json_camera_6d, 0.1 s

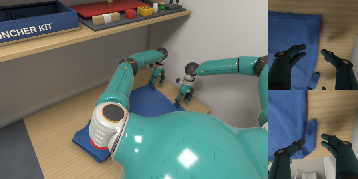R 289 77 977, -3 77 64, 83 -34 44, 43, tips 0 -30 145, 12 29 147, -12 29 147. L 150 -28 1086, -3 76 65, 82 -35 45, 40, tips 0 30 145, 12 -28 146, -12 -28 146. Base. Camera 738, 3 -76 -65
{"right": {"position": [0.289, 0.077, 0.977], "rotation": [-0.551, -0.547, 0.631, 0.834, -0.336, 0.437], "gripper": 0.043, "thumb": [0.000, -0.030, 0.145], "index": [0.012, 0.029, 0.147], "middle": [-0.012, 0.029, 0.147]}, "left": {"position": [0.150, -0.028, 1.086], "rotation": [-0.574, -0.545, 0.611, 0.818, -0.353, 0.453], "gripper": 0.040, "thumb": [0.000, 0.030, 0.145], "index": [0.012, -0.028, 0.146], "middle": [-0.012, -0.028, 0.146]}, "base": [0.000, 0.000, 0.000]}

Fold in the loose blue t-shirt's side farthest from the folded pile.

{"right": {"position": [0.290, 0.089, 0.989], "rotation": [-0.551, -0.547, 0.630, 0.834, -0.337, 0.437], "gripper": 0.043, "thumb": [0.000, -0.031, 0.145], "index": [0.012, 0.030, 0.147], "middle": [-0.012, 0.029, 0.147]}, "left": {"position": [0.153, -0.019, 1.102], "rotation": [-0.579, -0.548, 0.604, 0.815, -0.359, 0.455], "gripper": 0.040, "thumb": [0.000, 0.029, 0.145], "index": [0.012, -0.028, 0.146], "middle": [-0.012, -0.028, 0.147]}, "base": [0.000, 0.000, -0.001]}
